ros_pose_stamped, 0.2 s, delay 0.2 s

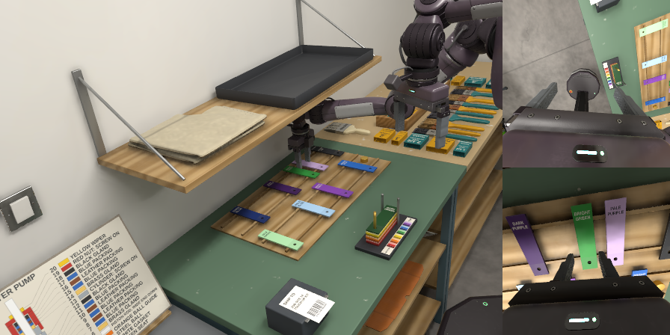R 421 -672 71, -2 -1 -100, -93 -37 2, 47. L 512 -6 446, 0 0 -100, 0 -100 0, 110. Base. Camera 1227 689 909, -35 -81 -47, -88 45 -13
right_pose: {position: {x: 0.4211, y: -0.6719, z: 0.0710}, orientation: {x: 0.828, y: -0.561, z: -0.004, w: 0.008}}
right_gripper: {position: 0.0468}
left_pose: {position: {x: 0.5120, y: -0.0056, z: 0.4456}, orientation: {x: -1.000, y: 0.001, z: 0.001, w: 0.001}}
left_gripper: {position: 0.1100}
base: {forward: 0.0000, left: 0.0000, turn_left: 0.000}

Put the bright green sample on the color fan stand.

right_pose: {position: {x: 0.4179, y: -0.6793, z: 0.0716}, orientation: {x: 0.842, y: -0.539, z: 0.001, w: 0.000}}
left_pose: {position: {x: 0.5120, y: -0.0058, z: 0.4455}, orientation: {x: -1.000, y: 0.001, z: 0.001, w: 0.001}}
